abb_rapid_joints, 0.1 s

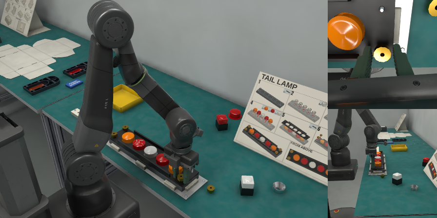R joints 25 24 120 0 36 -28, 308 -185 58, 0 0 -100, 7 -100 0, 32. Torso joints 410. Base. Camera -335 -735 902, 60 58 -55, 69 -73 -2
MoveAbsJ [24.5,24.3,119.9,0.0,35.6,-28.3], vmax, fine, tool0;
g_MoveTo 32.2;
Set_torso [410.5];
Set_base [0.0,0.0,0.0];

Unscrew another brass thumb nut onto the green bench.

MoveAbsJ [24.4,24.3,119.9,-0.1,35.6,-0.2], vmax, fine, tool0;
Set_base [0.0,0.1,0.0];
